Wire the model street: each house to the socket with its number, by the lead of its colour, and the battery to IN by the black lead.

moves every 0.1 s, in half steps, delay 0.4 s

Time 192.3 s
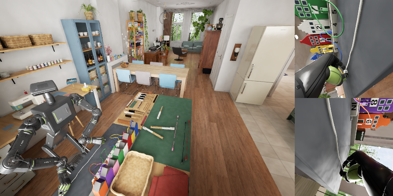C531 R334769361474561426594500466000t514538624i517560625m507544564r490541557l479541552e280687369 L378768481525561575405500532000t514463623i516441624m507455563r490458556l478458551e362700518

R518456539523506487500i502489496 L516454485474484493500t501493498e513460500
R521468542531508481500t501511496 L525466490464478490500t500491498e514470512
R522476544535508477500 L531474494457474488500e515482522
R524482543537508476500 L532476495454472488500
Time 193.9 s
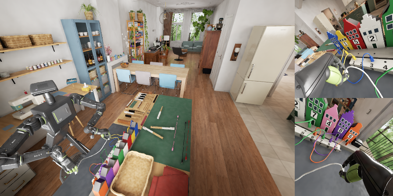C531 R352751395512599504581492442001t515537624i516560625m507545563r490543555l478542551e266679366 L399746471526597500414523454001t516465624i516441624m507455563r489457556l478458551e370694534

R519492536532508480500 L537490489461476490500
R514494530526506482500 L544496478468480492500
R510494523517504486500 L546508471477486493500
R504496512509502493500 L542522472486492496500t500489496i501511496
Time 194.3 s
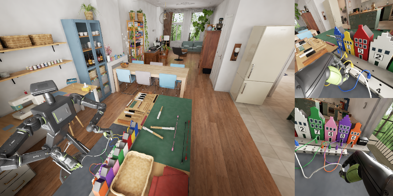C531 R357749406531590531576496435001t515537624i516560625m507545563r490543555l478542551e264681366 L406743468538589475428512432001t516465624i516441625m507455563r489457556l478458551e369698539

R501496507 L531534478t501487495i502514495
R500498503502500499500 L518538488t502484494i503516494
L508536497t502482493i503519492
L500526500t502483494i502518493
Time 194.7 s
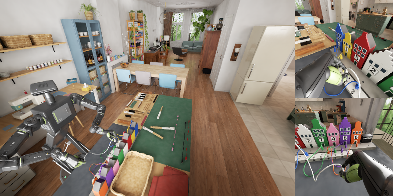C531 R360747412541580544573500432001t515537624i516560625m507545563r490543555l478542551e263684366 L416744463548579463438501422001t516465624i516441625m507455563r489457556l478458551e368702537

L498516504t501491497i501510496
Li502509497
Lt502491497
hold
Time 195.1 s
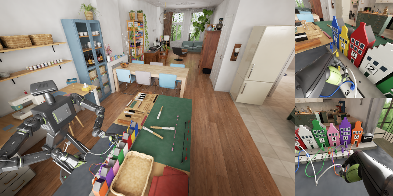C531 R361747412542579545573500432001t515537624i516560625m507545563r490543555l478542551e263684366 L420752460548579462438500422001t515464623i516442625m507455563r489457556l478458551e365705532

hold
hold
L498500501
L498504501
